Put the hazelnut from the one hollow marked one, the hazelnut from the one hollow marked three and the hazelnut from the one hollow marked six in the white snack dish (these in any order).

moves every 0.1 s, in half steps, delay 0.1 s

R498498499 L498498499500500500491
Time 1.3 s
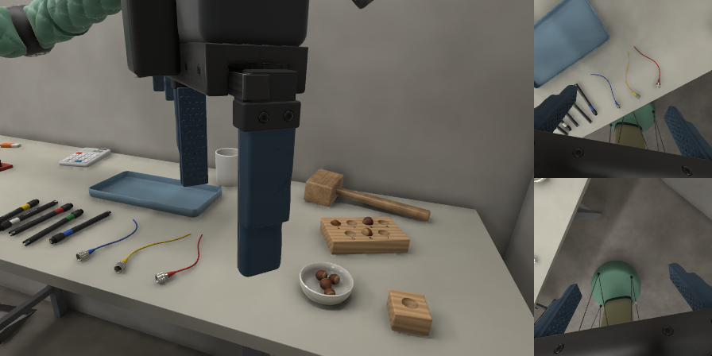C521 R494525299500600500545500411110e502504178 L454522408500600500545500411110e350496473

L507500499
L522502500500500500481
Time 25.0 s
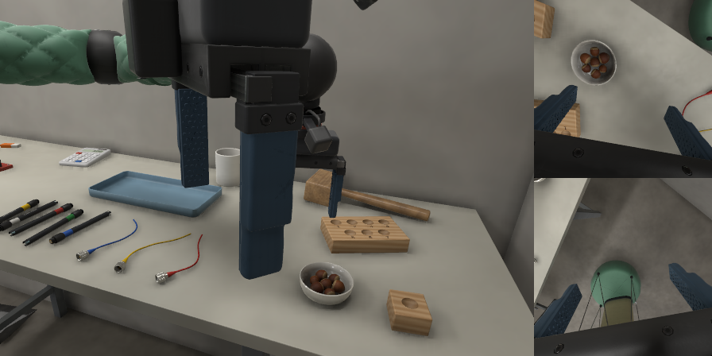C521 R494525298500600500545500411110e502504178 L513561370500600501400500504110e410507445

hold
hold
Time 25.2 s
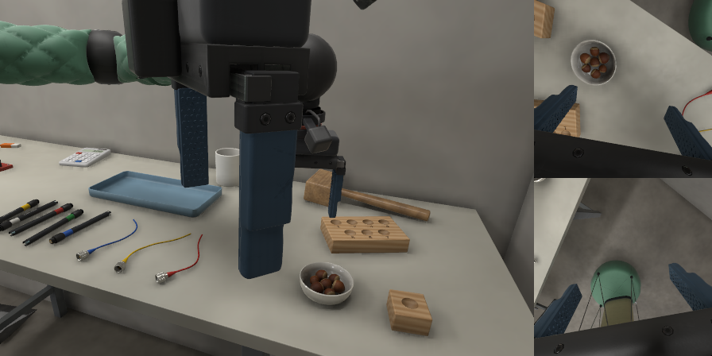C521 R494525298500600500545500411110e502504178 L513561370500600501400500504110e410507445

hold
hold
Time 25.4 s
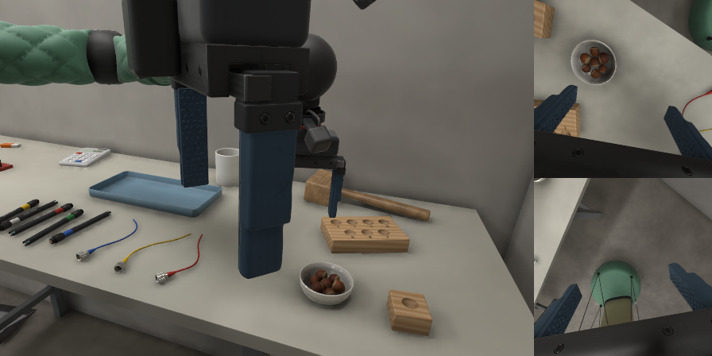C521 R494525298500600500545500411110e502504178 L513561370500600501400500504110e410507445

L497496501
done
